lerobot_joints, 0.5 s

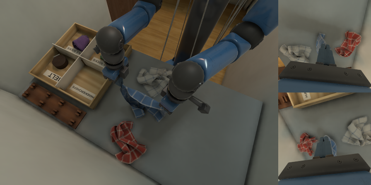R joints -6 7 106 -1 -106 -84, 491 -176 205, 11 0 -99, -99 0 -11, 2. L joints -22 12 99 -2 -105 -83, 496 56 204, 11 -1 -99, 96 -25 11, 2. Torso joints 791. Base. Camera 665 47 731, -31 -22 -93, -49 87 -4
{"right_j1.pos": -6.0, "right_j2.pos": 7.0, "right_j3.pos": 105.6, "right_j4.pos": -0.9, "right_j5.pos": -106.2, "right_j6.pos": -84.1, "right_grip.pos": 2, "left_j1.pos": -22.0, "left_j2.pos": 12.0, "left_j3.pos": 98.8, "left_j4.pos": -2.1, "left_j5.pos": -104.8, "left_j6.pos": -83.2, "left_grip.pos": 2, "t1.pos": 791.3, "forward.pos": 0.0, "left.pos": 0.0, "turn_left.pos": 0.0}

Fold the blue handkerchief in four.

{"right_j1.pos": -11.9, "right_j2.pos": 6.8, "right_j3.pos": 115.8, "right_j4.pos": -2.5, "right_j5.pos": -111.2, "right_j6.pos": -79.0, "right_grip.pos": 5, "left_j1.pos": -17.8, "left_j2.pos": 8.6, "left_j3.pos": 113.4, "left_j4.pos": -3.3, "left_j5.pos": -110.9, "left_j6.pos": -81.9, "left_grip.pos": 0, "t1.pos": 791.3, "forward.pos": 0.0, "left.pos": 0.1, "turn_left.pos": 0.0}
